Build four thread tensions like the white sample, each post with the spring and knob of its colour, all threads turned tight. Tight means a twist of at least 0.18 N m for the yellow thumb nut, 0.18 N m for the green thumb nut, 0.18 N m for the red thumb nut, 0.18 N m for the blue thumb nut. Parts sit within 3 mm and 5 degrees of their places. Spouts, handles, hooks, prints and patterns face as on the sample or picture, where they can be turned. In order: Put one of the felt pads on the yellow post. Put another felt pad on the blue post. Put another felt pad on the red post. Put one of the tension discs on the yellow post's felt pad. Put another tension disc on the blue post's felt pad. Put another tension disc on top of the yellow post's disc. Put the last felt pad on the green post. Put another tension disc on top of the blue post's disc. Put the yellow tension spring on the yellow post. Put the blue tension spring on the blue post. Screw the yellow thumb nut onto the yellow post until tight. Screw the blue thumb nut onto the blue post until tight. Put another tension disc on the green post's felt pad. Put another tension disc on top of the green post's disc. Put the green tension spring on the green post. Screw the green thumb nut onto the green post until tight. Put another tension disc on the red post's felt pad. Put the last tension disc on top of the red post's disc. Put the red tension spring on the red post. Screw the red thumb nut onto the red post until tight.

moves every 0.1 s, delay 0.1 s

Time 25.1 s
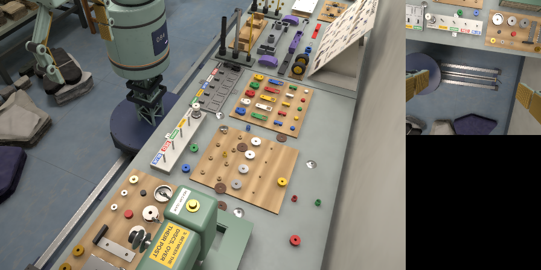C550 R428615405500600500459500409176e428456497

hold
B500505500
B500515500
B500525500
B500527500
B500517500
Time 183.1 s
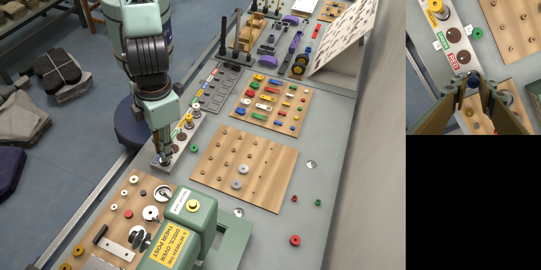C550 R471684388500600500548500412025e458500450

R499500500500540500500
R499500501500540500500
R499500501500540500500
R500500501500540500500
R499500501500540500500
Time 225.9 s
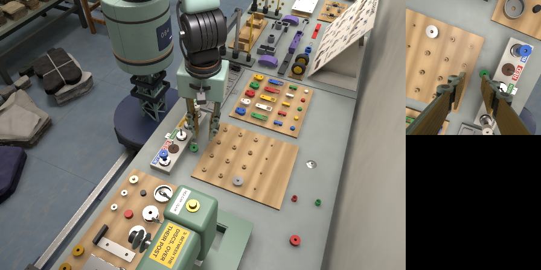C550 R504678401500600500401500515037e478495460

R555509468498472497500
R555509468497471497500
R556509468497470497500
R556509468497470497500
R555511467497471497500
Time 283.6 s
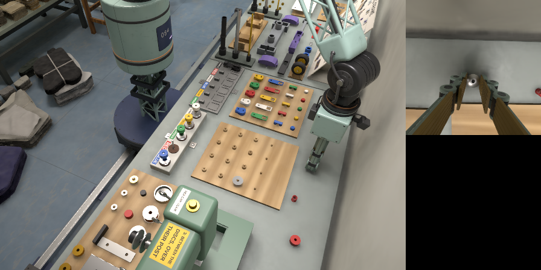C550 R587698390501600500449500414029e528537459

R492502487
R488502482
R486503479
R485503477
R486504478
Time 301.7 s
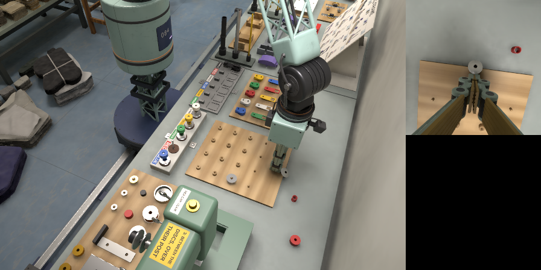C550 R557697384500600500460500408000e511528452

hold
hold
hold
R501492500500500499540
R503484499500500499540
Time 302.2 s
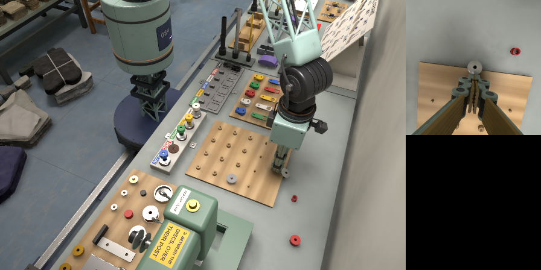C550 R558697384500600500460500408000e512528452

R512482494500499500540
R522489490500498501540
R522501491500498501532
R515507494
R507507496
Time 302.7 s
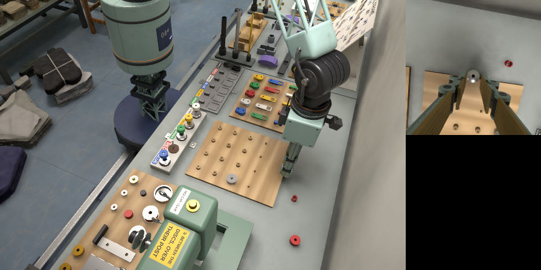C550 R565691381499600500462500408039e514529453

R502503499
hold
hold
R503502499500502499500
R506503498500503499500
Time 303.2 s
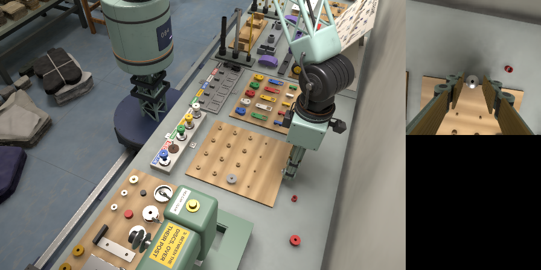C550 R567693380500600500462500407042e515531453

R505507499
R502508500
R500509500
R500508500
R500506500
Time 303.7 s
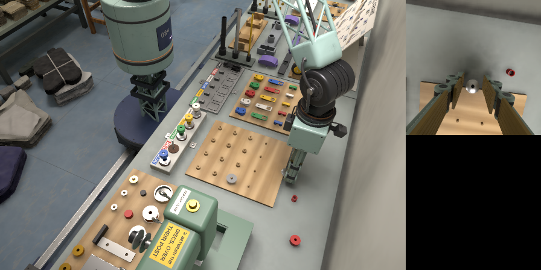C550 R568696380500600500460500408042e516534452

R500504500
hold
hold
hold
R500500500500500500483
hold
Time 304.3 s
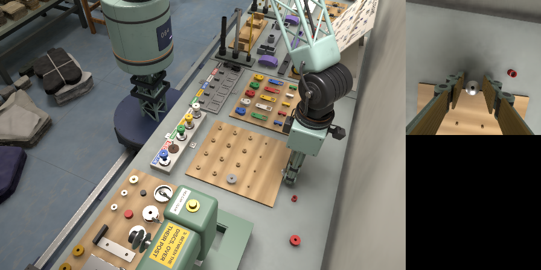C550 R568698380501600500460500408042e517535451

hold
hold
hold
hold
R498491500
R493482502500499500500
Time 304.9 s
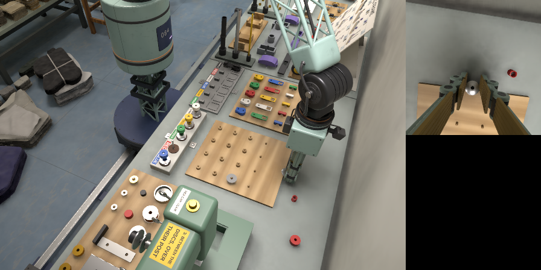C550 R568698380500600500460500408029e516534452

R477479506501494498500
R460484510502489497500
R447487513504485496500
R442486515504482496500
R440487515504479496500
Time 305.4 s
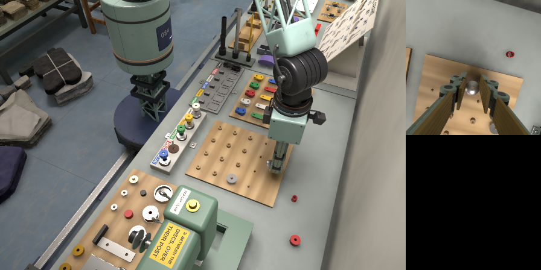C550 R553690383505600501474502404029e505521453

R440487515504477495500
R441488515504477495500
R442488515503477495500
R443488514502477494500
R443490514502478494500
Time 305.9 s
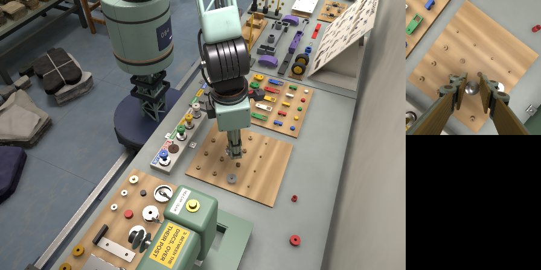C550 R521683391514599508516506401029e481506452

R442491515502479494500
R441492515501479494500
R443495514501482495500
R448500513501485496500
R462506510501489498500
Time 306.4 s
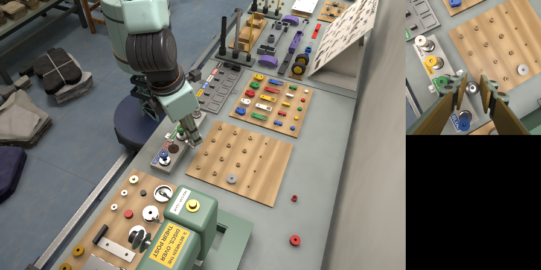C550 R490678399523596514552500414029e457499451

R477510506501494499500
R490510502501497501500
hold
hold
hold
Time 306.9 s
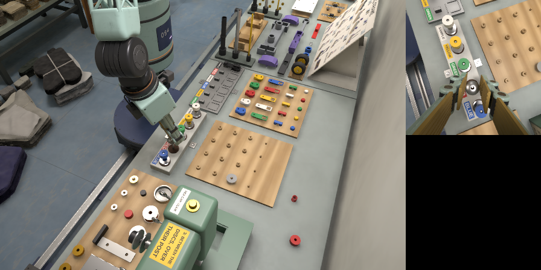C550 R478681401524595518561500421029e449500448

hold
R501501501
hold
R500502501
R500503500
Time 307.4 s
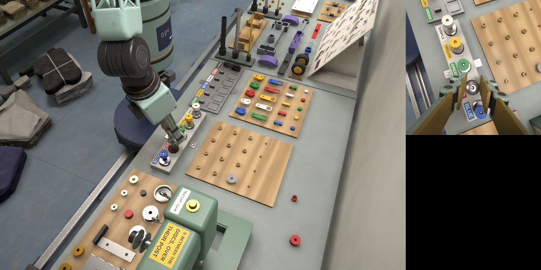C550 R478682402523596518561500421029e450500448

R500505500
R500507500
R500512500
R500517500
R500516500
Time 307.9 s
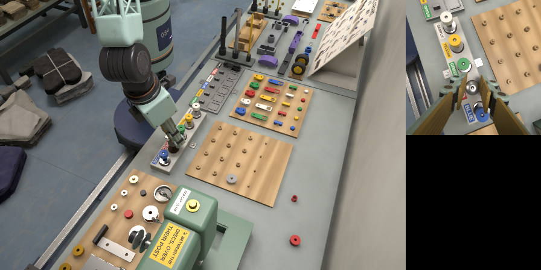C550 R478687402524595518561500421029e450504445

R500511500
R500505500
hold
hold
R500499500500500500513
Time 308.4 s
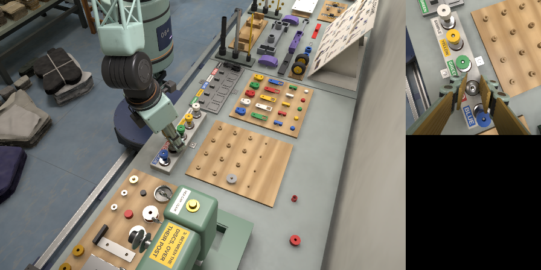C550 R478690402524596518561500421029e450506443

R500500500
hold
hold
R500498500
R500489500
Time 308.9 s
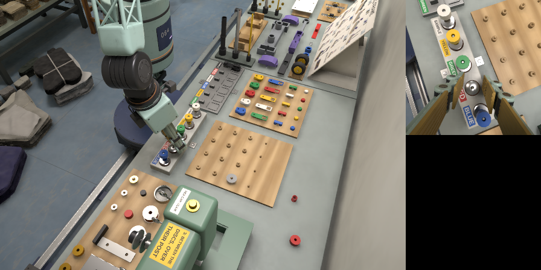C550 R478690402524595518561500421042e450506443

R500478499
R503471498
R508473495499500501500
R522484486498500504500
R537496476497500506500
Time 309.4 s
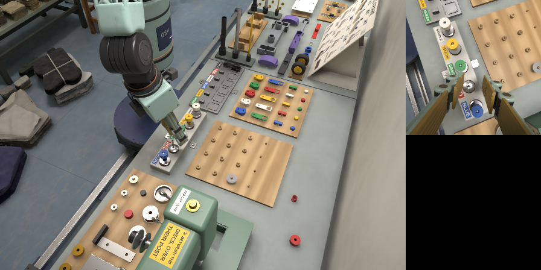C550 R481678400523596516561499420042e451499449

R547507469495500507500
R549512468494501508500
R549516468493501509500
R549518468492501509500
R545517470492500507500
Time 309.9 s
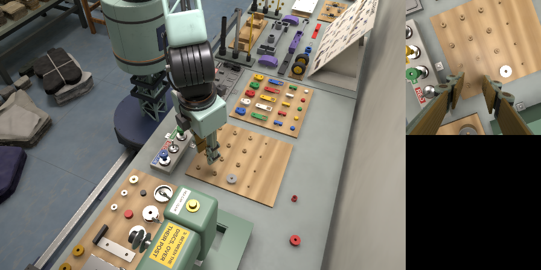C550 R506683384508599508560502420042e472506448

R540517474493500505500
R529515481495500503500
R518512488496500501500
R508507494
hold
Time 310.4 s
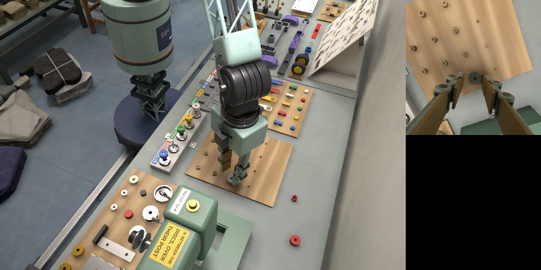C550 R522691374499600501560501420042e489519445

hold
hold
R500506500499500500500
R500511500
R500512500
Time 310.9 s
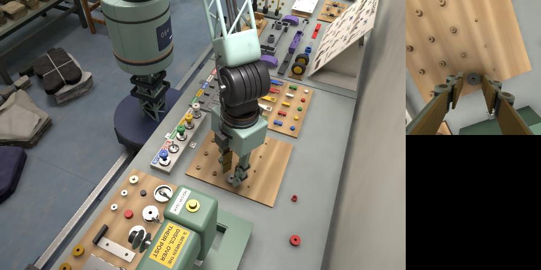C550 R522692374500600500560500420042e489519446

R500507500
R500503500
hold
hold
hold
R500500500500500500483
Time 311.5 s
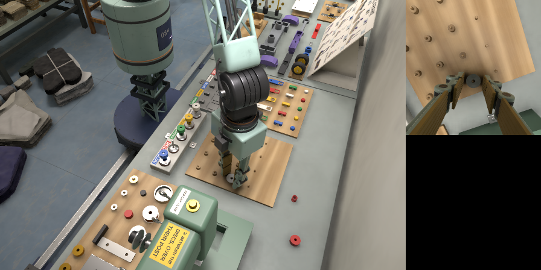C550 R522695374500600500560500420042e490521444

hold
hold
hold
hold
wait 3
R499490501
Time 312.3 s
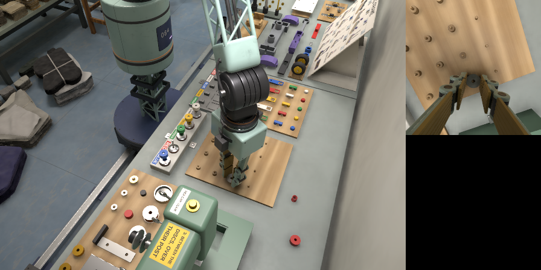C550 R522695374500600500560500420029e490521444

R496481503
R483478511
R468483519
R455485527
R448485531
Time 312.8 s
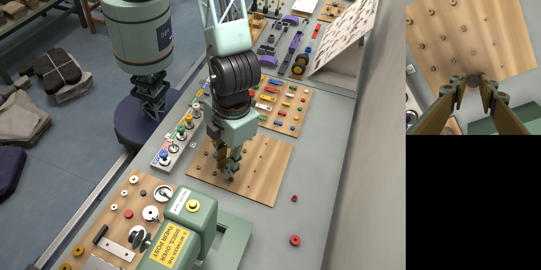C550 R515687378500600499560499420029e485512449

R446486532
R446487532
R449490530
R455494527
R468501519
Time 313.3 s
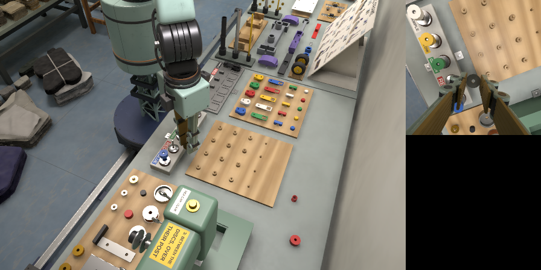C550 R486680394502600498560497420029e467495456

R480506512
R491506505
hold
hold
hold
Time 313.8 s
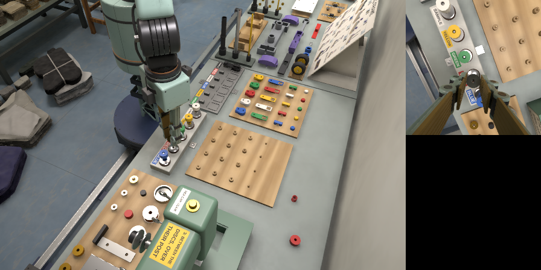C550 R476681400500600500560499420029e461493457

R500501500
R500503500
R500504500
R500504500
R500504500
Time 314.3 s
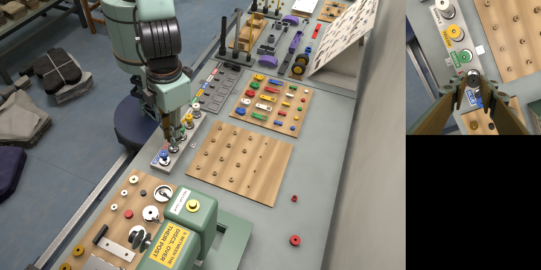C550 R476682400500600500560500420029e462494456

R500506500
R500509500
R500511500
R500513500
R500513500
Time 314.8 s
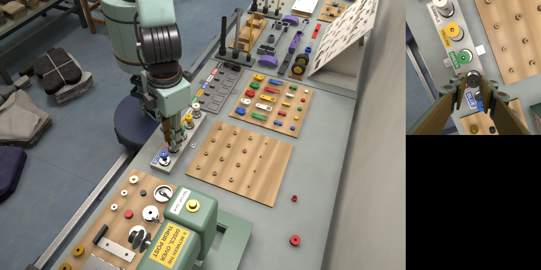C550 R476686400500600500560500420029e462497454

R500511500
R500507500
hold
hold
R500500500
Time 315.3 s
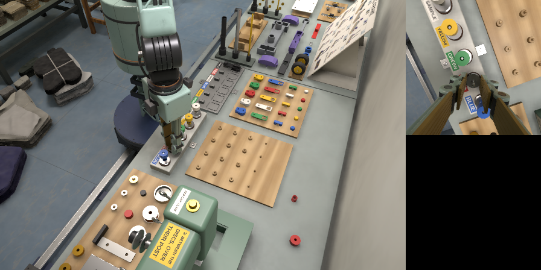C550 R476691400500600500560500420029e463500451

hold
R500500500500500500510
R500500500500500500507
hold
hold
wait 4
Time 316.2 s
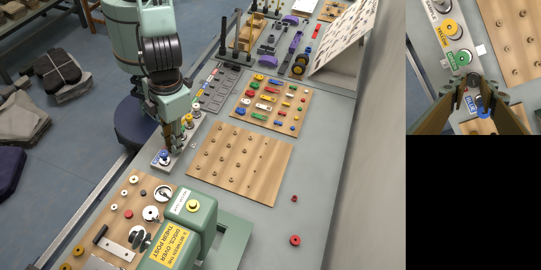C550 R476691400500600500560500420035e463500451

R500498500
R500490500
R501480500
R503473499
R508474496
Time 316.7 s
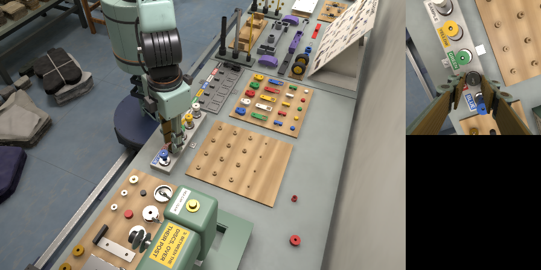C550 R477685400500600499560499420037e462495455

R522484490
R537495482
R547503478
R550505476500501500500
R552506475
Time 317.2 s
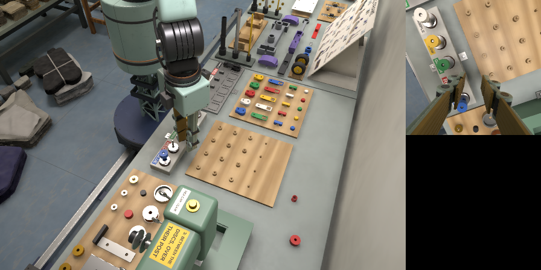C550 R491680394500600500560500420037e470497456

R553507474
R552508475
R552508475
R552508475
R553509475
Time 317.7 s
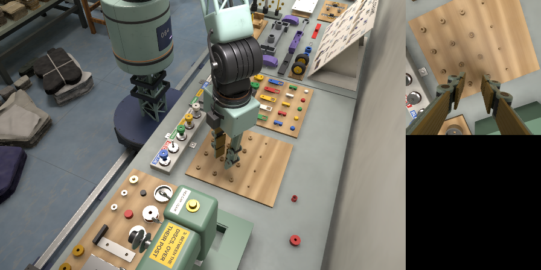C550 R522683379498600501559502419037e490514450

R552509475498501498500
R552510474
R552510474
R551510475
R548510478
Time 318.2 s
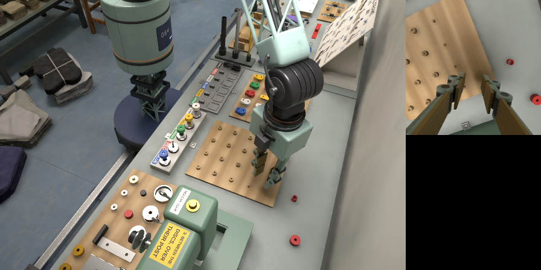C550 R550688366498600501558502419037e506533446

R541510480
R530510485
R519508490
R509505495
hold
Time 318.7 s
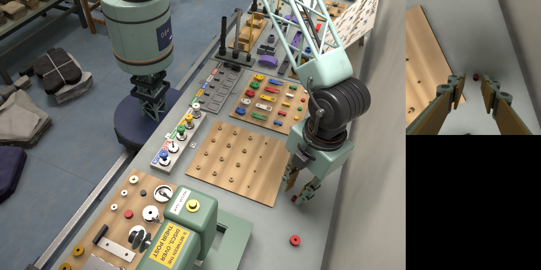C550 R567692359499600501558502419037e513546443

hold
hold
R500506499500500500491
R499511500
R500513500
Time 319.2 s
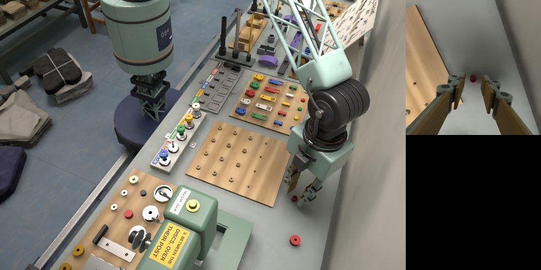C550 R567693358500600500558500419037e513546443

R500508500
R500505500
R500505500
R500502500
hold
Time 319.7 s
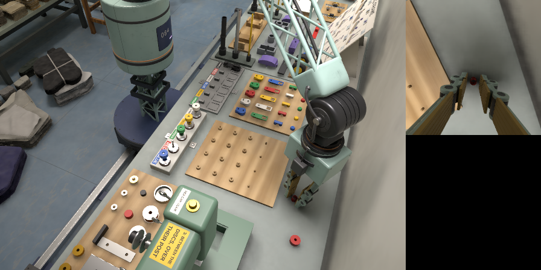C550 R567697358500600500558500419028e514549442

hold
hold
R500501500500500500483
R500500500
hold
hold
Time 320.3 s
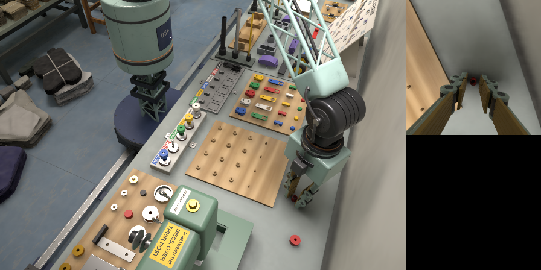C550 R567698358500600500558500419028e514549442

hold
hold
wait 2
R497492502
R492485504
R477483510
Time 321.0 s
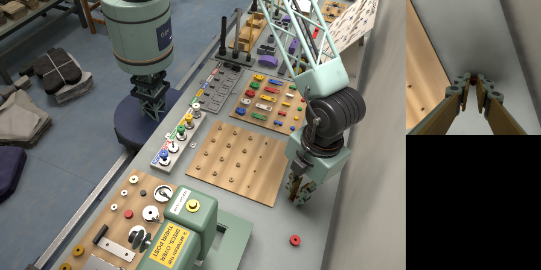C550 R566696359500600500558500419014e513546443

R463487517
R453488522
R450487524
R448489525
R449489525
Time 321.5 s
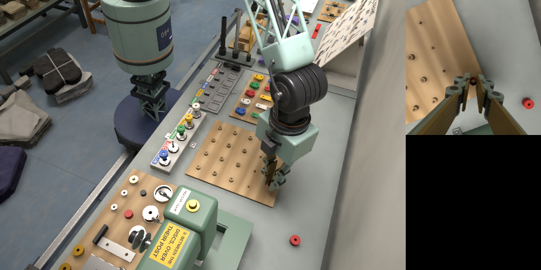C550 R547689368501600498558497419014e502527447

R449489525
R448489525
R447489525
R448490524
R448491524
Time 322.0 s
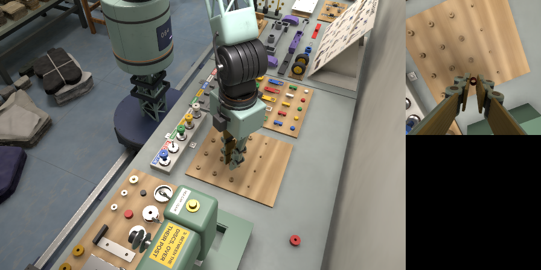C550 R519683381501600498558498419014e486509452

R448491525
R448492525
R449493524
R453495522
R459497519
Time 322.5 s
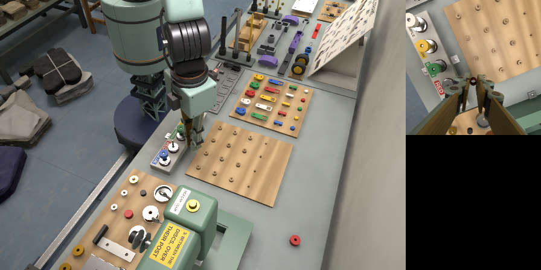C550 R488679395501600498558498419014e466494458

R471502513
R482506508
R493505503
hold
hold
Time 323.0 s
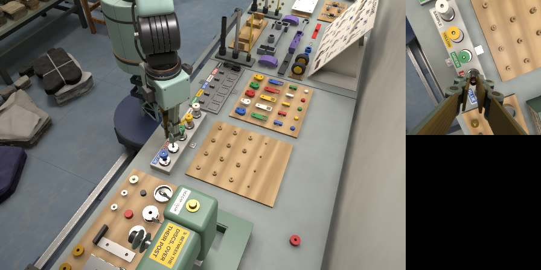C550 R476679400500600500558499419014e461492458

hold
hold
R500502500
R500504499
R500507499
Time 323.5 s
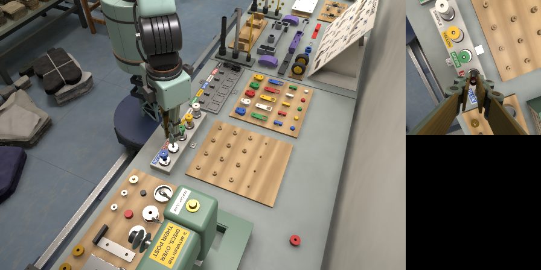C550 R477680400500600500558500419014e462493457

R500509500
R500514500
R500517500
R500515500
R500510500
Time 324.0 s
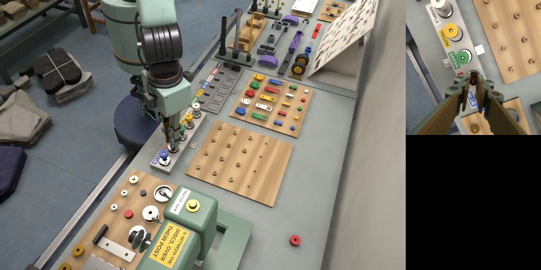C550 R477687400500600500558500419014e463498453

hold
R500501500
hold
hold
R500500500500500500515
hold
